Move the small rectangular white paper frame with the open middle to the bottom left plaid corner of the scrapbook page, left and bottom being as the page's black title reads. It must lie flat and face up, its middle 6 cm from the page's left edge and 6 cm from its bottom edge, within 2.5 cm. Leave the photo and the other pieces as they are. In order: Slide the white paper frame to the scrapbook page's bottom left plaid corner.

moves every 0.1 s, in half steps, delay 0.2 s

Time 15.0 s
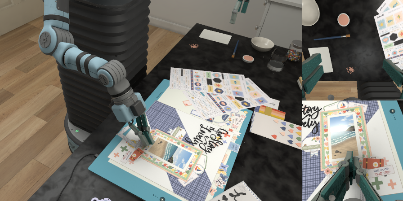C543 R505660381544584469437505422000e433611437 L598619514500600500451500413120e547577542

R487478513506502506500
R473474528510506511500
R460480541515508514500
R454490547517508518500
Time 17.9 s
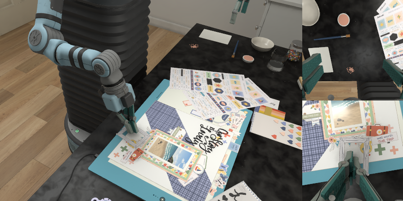C543 R493661394530594482436505423000e425610437 L598619514500600500451500413120e547577542

R492502509
R491502511500500500500
R493502512
R493502512
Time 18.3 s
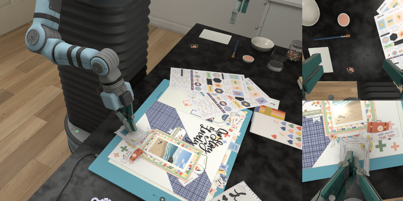C543 R491661395530594482436506424000e423610437 L598619514500600500451500413120e547577542

R493502512
R493502512
R493504512
R491504511
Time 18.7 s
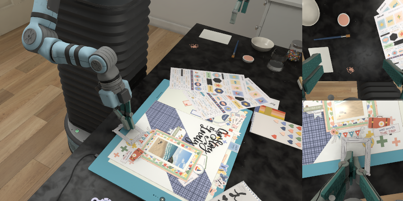C543 R490661398530594482436505424000e421610438 L598619514500600500451500413120e547577542

R494504510
R495502508
R496500507
R496500507
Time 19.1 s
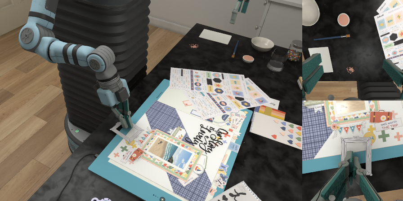C543 R488661400530594482436505424000e418610438 L598619514500600500451500413120e547577542

R497500505
hold
R501494498
R504488498500502500500
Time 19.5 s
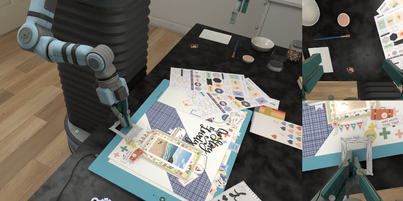C543 R487661401530594482436505424000e417610439 L598619514500600500451500413120e547577542

R505478496500508500500
R506472494500518500500
R504478493503528499500
R503492495503534499500
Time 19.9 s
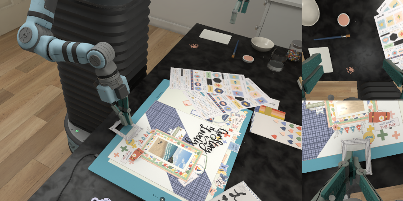C543 R488658400529594481433505426000e417609438 L598619514500600500451500413120e547577542

R500500496502536501500
R499498497502538501500
R499498497502538501500
R499498497502538501500
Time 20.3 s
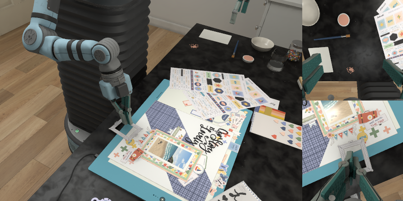C543 R489656399524594476417507445000e421611438 L598619514500600500451500413120e547577542

R499498497502538501500
R498498499502536501500
R498500499502536501500
R499500497502536501500
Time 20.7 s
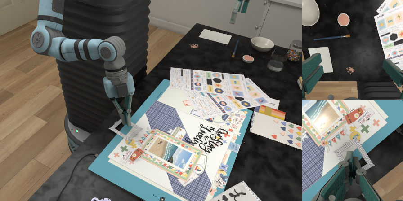C543 R488656399516595472405507470000e426613440 L598619514500600500451500413120e547577542

R499498497500538500500
R498498499500538500500
R497498501502538501500
R500498500502536501500
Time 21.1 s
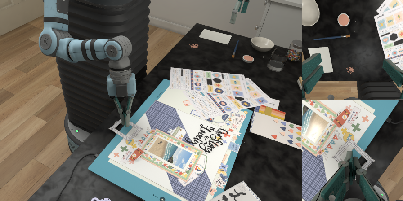C543 R488656398508595470400507496000e431615442 L598619514500600500451500413120e547577542

R500498500502538501500
R499498502502536501500
R497498501502538501500
R499498502502538501500
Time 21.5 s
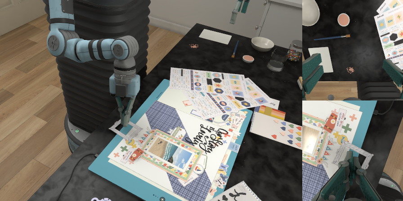C543 R488656398499596470403506523000e437616443 L598619514500600500451500413120e547577542

R499498502503538499500
R499498502502538501500
R501498503500536500500
R501498503502534501500
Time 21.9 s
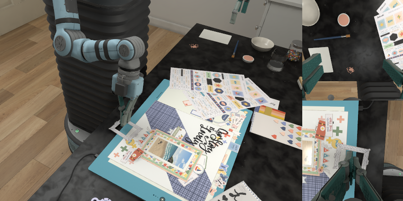C543 R488655398492596473413506548000e442616443 L598619514500600500451500413120e547577542

R500498500500522500500
hold
hold
R499508502500502500500
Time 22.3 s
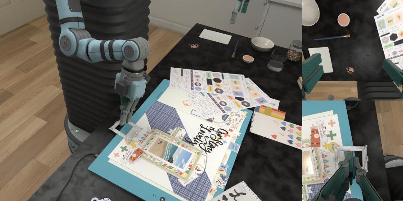C543 R488655399486596476424505565000e446615443 L598619514500600500451500413120e547577542

R497516501500506500500
R497520501500508500500
R497518501500506500500
R500516500
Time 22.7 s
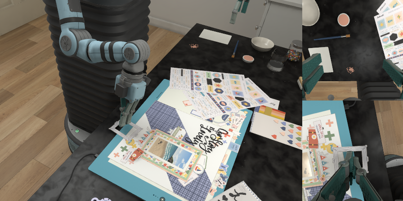C543 R487657399485596476426505567000e447615444 L598619514500600500451500413120e547577542

R500512500
R500508500
R499506502
R501502503
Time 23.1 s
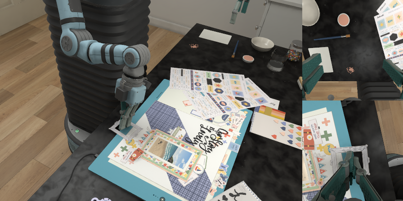C543 R487661399485596477427505568000e447615445 L598619514500600500451500413120e547577542

R501502506
R503502507
R505502508
R506502509
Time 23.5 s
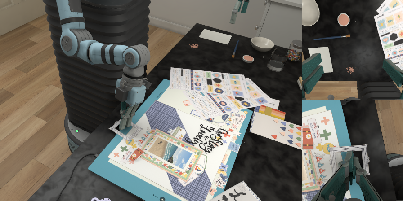C543 R488661399485596477427505568000e447616445 L598619514500600500451500413120e547577542

R506502509
R505502510
R505502510
R507502511
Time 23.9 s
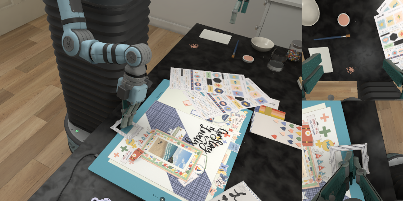C543 R489661401485596476427505568000e448616446 L598619514500600500451500413120e547577542

R509502513
R508502514
R508502514
R507502511
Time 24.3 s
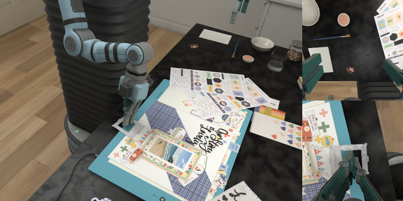C543 R490661403485596477427505568000e449617448 L598619514500600500451500413120e547577542

R505502510
hold
hold
hold
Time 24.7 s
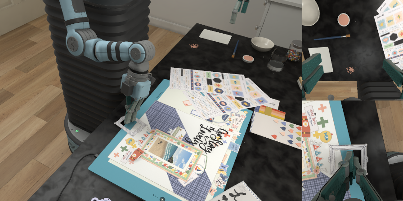C543 R491661406485596476427505568000e450618450 L598619514500600500451500413120e547577542

hold
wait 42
R502502504
R505502508
R506502509
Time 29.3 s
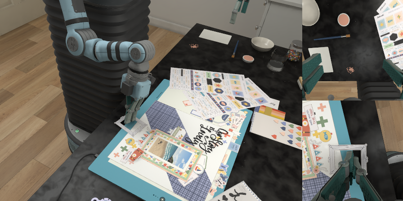C543 R491661406485596477427505568000e450618450 L598619514500600500451500413120e547577542

R507502511
R509502513
R508502514
R509502515
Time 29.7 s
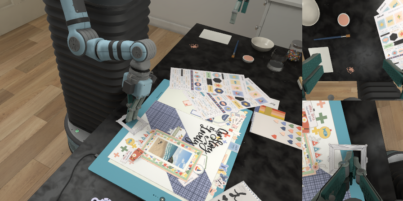C543 R493661408485596477427505568000e451618451 L598619514500600500451500413120e547577542

R510500518
R512500519
R512500519
R512500522
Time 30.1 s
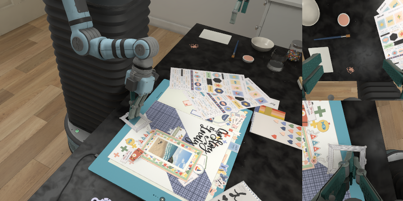C543 R495661411485596476427505568000e453619454 L598619514500600500451500413120e547577542

R514500523
R512500522
R512500522
R512502519
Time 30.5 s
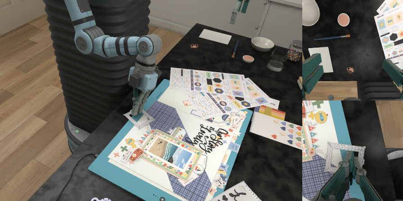C543 R497661416485596477427505568000e455620458 L598619514500600500451500413120e547577542

R511500516
R508500514
R506500513
R505500510
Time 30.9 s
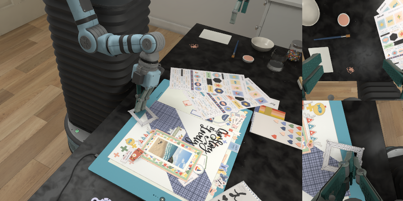C543 R500661420485596477427505568000e458621462 L598619514500600500451500413120e547577542

R505500508
hold
hold
R499494497
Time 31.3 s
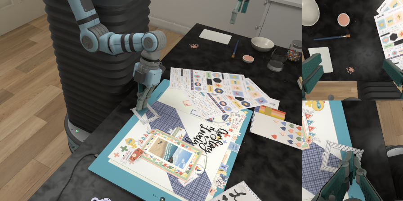C543 R501661421485596477427505568000e459621464 L598619514500600500451500413120e547577542

R498490496
R498492496
hold
hold
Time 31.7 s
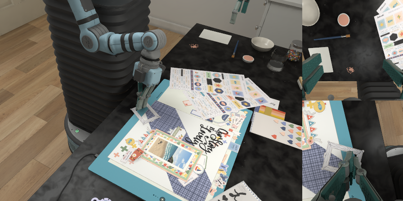C543 R500660421485596477427505568000e459621463 L598619514500600500451500413120e547577542

hold
R500496500 L500496500
R500484500e498484499 L500484500e500484500
R500466500e498466499 L500466500e500466500
R499452502e498454499 L500450500e500454500
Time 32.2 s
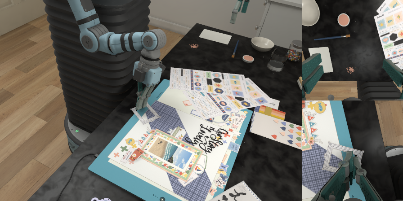C543 R500659421485596477427505568000e459621463 L598618514500600500451500413120e547577542

R499444502e501454498 L497444501e501450498
R499448502e501454498 L499448502e500452500
R500454500e499456497 L500456500e500456500
R500460500e498456499 L500460500e500458500
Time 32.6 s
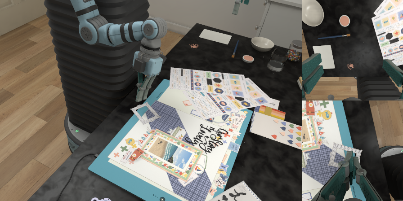C543 R500648421485596477427505568000e459613463 L598608514500600500451500413120e547569542

R500462500e498456499 L500462500e500460500
R500472500e496458502 L500470500e497464501
R500486500
hold
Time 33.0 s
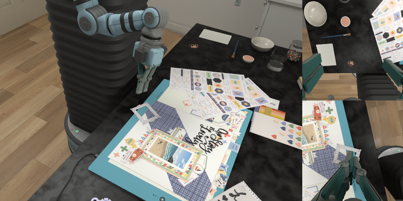C543 R500640421485596477427505568000e459604463 L598600514500600500451500413120e547560542

hold
hold
hold
R493504500504486500500
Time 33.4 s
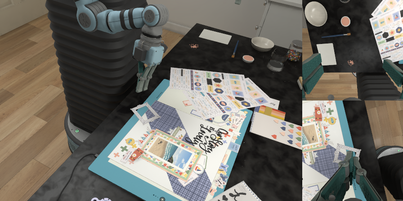C543 R500640421485596477427505568000e459601463 L598599514500600500451500413120e547557542

R487508501507470500500
R486510500509462501500
R487512499509462501500
R487512499508464503500
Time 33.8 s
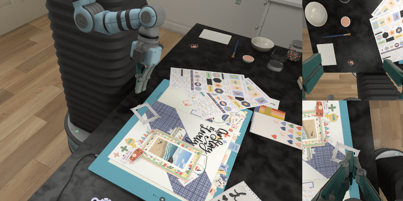C543 R499641421488597478418503558000e456601462 L598599514500600500451500413120e547557542

R486512500508462503500
R486512500511462502500
R486512500511462502500
R486512500511462502500
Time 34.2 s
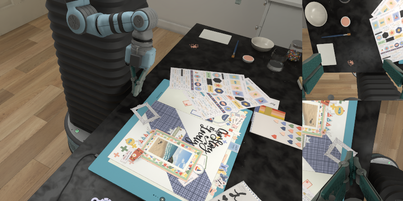C543 R496643421492598481406499533000e451602461 L598599514500600500451500413120e547557542

R486510500509462501500
R486510500509462501500
R486512500508462503500
R487512501508464503500
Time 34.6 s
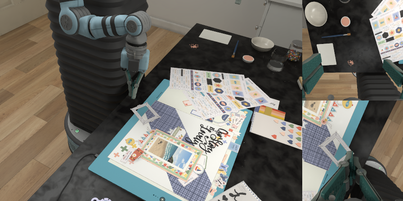C543 R493646421495599486400496506000e445602458 L598599514500600500451500413120e547557542

R486512500511464502500
R486512500511462502500
R486510500509462501500
R486510500509462501500
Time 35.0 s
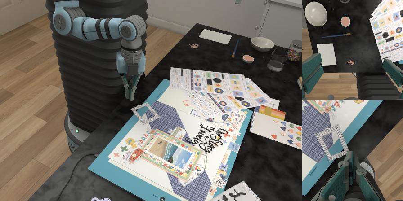C543 R490649421497600492402495479000e441602455 L598599514500600500451500413120e547557542

R486512500508462503500
R486512500508462503500
R486512500509462501500
R486512500511462502500
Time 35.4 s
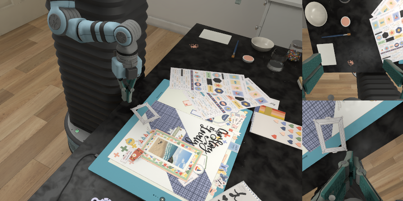C543 R487651421497600497412496453000e438601453 L598599514500600500451500413120e547557542

R486512500511462502500
R486510500508464503500
R486510500508464503500
R485510502509462501500
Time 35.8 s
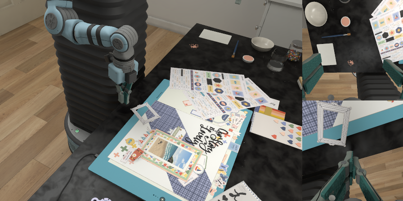C543 R484654421496600503428499430000e436600451 L598599514500600500451500413120e547557542

R486510500509462501500
R486512500508462503500
R488510500508466503500
R490506501506478502500
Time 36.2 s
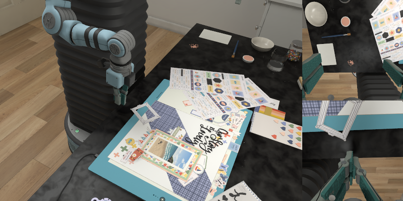C543 R481656421493599508450503414000e435600450 L598599514500600500451500413120e547557542

hold
R499500502500498500500
hold
R500500500
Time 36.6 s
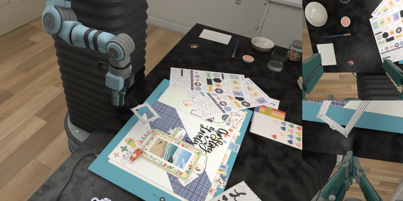C543 R480657421491599510462506408000e435599449 L598599514500600500451500413120e547557542

R501500498500498500500
R505500492499486502500
R511500486500472504500
R513500482500464504500
R516500482498464506500
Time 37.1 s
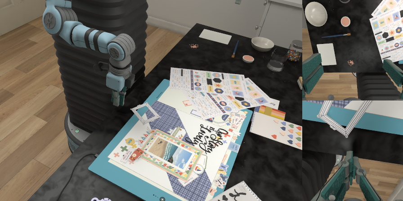C543 R480657421490599510466506406000e436599449 L598599514500600500451500413120e547557542

R516500482497464505500
R516500482498464503500
R516500482498462503500
R516500482497462505500
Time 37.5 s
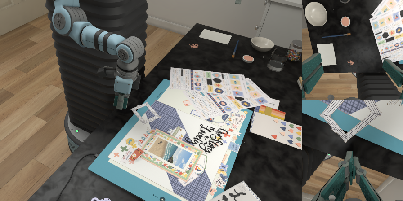C543 R483658417484599506491505401000e444598449 L598599514500600500451500413120e547557542

R518500483497462505500
R518500483498464503500
R518500483500464504500
R518500483500462504500
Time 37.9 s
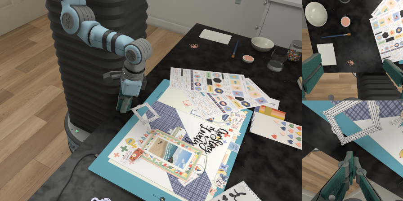C543 R487658413480598501517504402000e450597449 L598599514500600500451500413120e547557542

R518500483498462503500
R519502486498466503500
R514506492498478503500
R507512500
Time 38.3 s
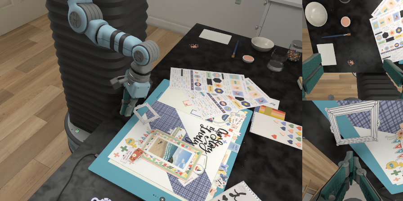C543 R490658410478597495543506410000e456596449 L598599514500600500451500413120e547557542

R505514503
R502512501
R500506500
hold
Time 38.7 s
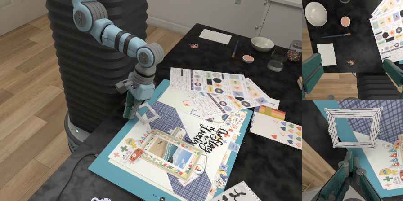C543 R492660409476597493551506414000e459595449 L598599514500600500451500413120e547557542

hold
R502500501
R505500503
R507500504
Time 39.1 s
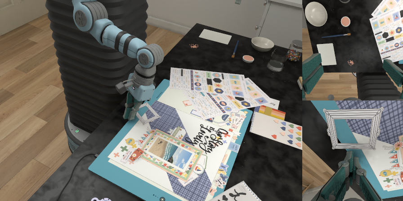C543 R493661409477597492551506414000e459595450 L598599514500600500451500413120e547557542

R507500504
R508500505
R508500505
R510500506
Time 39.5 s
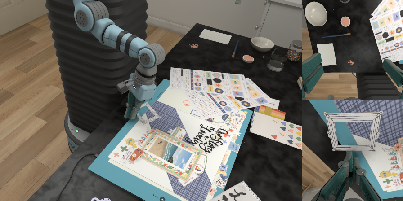C543 R494661409477597492551506414000e460594450 L598599514500600500451500413120e547557542

R510500506
R512500507
R510500506
R510500506
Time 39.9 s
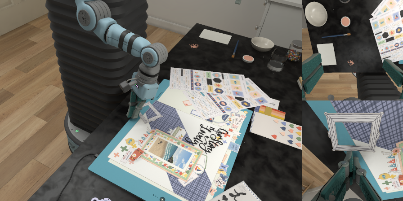C543 R496661411477597492551506414000e462594451 L598599514500600500451500413120e547557542

R508500505
R508500505
R507500504
hold
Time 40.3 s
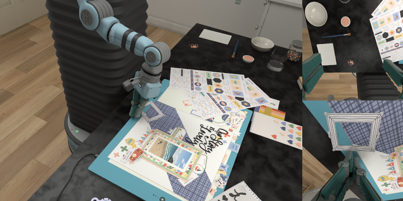C543 R498661412477597492551506414000e464594451 L598599514500600500451500413120e547557542

hold
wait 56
R498494499
R496490500498502499500
R494490506499516497500
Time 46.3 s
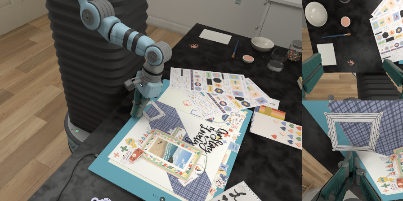C543 R499661412477597492551506414000e464594452 L598599514500600500451500413120e547557542

R494494513502530497500
R494496517502538497500
R494496517501538498500
R495494518501540498500
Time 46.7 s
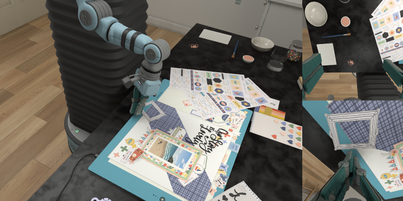C543 R498659413478597495542505409000e462594452 L598599514500600500451500413120e547557542

R497494519502540497500
R497496517502538497500
R495496518502538497500
R497496519502538497500
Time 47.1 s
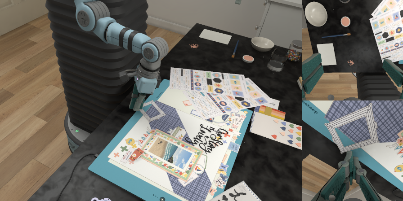C543 R497658417479598501515504401000e460595452 L598599514500600500451500413120e547557542

R499496521502538497500
R500498519501540498500
R501498517501538498500
R503500518503538499500
